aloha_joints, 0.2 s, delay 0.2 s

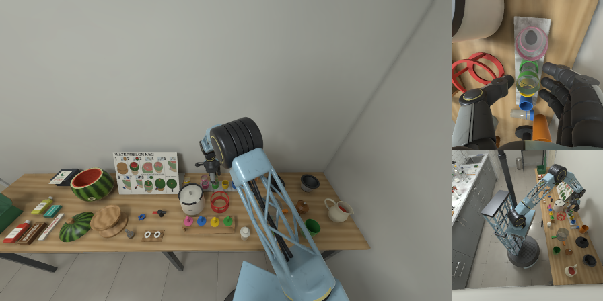R joints -52 53 -8 81 3 49 22, 596 552 110, 1 -8 -100, 92 39 -3, 53, tips 0 -39 176, 30 36 178, 0 37 178, -30 37 178. Torso joints 573. Base. Head 22 41. Camera 19 236 932, 70 28 -66, 37 -93 0
[-0.905, 0.930, -0.132, 1.420, 0.056, 0.852, 0.383, 0.35, 0.000, -0.039, 0.176, 0.030, 0.036, 0.178, 0.000, 0.037, 0.178, -0.030, 0.037, 0.178, 0.573, 0.000, 0.000, 0.000, 0.381, 0.721]

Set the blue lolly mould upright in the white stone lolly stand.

[-0.901, 0.850, -0.189, 1.477, 0.125, 0.882, 0.473, 0.33, 0.000, -0.038, 0.176, 0.030, 0.035, 0.178, 0.000, 0.035, 0.178, -0.030, 0.036, 0.178, 0.574, 0.000, 0.000, 0.000, 0.381, 0.721]
